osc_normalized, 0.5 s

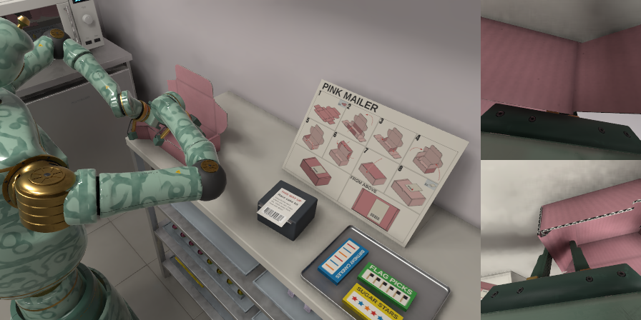R 554 -72 55, 46 2 -89, -1 100 2, 34. L 570 129 33, 72 1 -70, -1 100 0, 2. Base. Camera 14 -836 775, 52 56 -65, 72 -69 0

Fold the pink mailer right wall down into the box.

[0.082, -0.033, -0.110, 0.016, -0.269, 0.003, 0.76, 0.000, 0.000, 0.000, 0.000, 0.000, 0.000, 1.00, 0.000, 0.000, 0.000]
